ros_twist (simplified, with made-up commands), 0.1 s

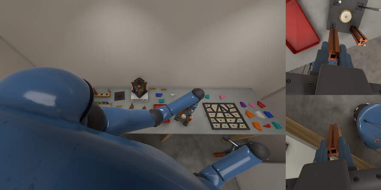R 393 -424 205, -2 -5 -100, -96 27 0, 21. L 567 -89 229, 4 -1 -100, -9 -100 1, 22. Base. Camera 92 36 945, 48 28 -83, 51 -86 0

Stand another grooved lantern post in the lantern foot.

right_twist: {linear: {x: 0.000, y: 0.000, z: 0.000}, angular: {x: 0.00, y: 0.00, z: 0.00}}
right_gripper: {position: 0.000}
left_twist: {linear: {x: 0.001, y: 0.001, z: -0.177}, angular: {x: 0.00, y: 0.00, z: 0.00}}
left_gripper: {position: 0.000}
cmd_vel: {linear: {x: 0.000, y: 0.000}, angular: {z: 0.00}}
